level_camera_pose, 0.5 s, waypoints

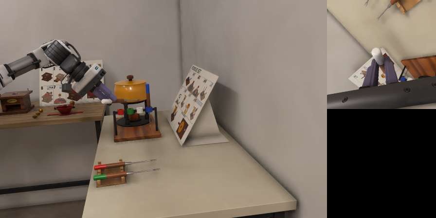R -190 221 1001, 66 75 10, -73 60 33, 14. Base. Camera 445, -1 25 97, 100 6 0
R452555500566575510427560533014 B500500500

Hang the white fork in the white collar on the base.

R456536508570570512433571479007
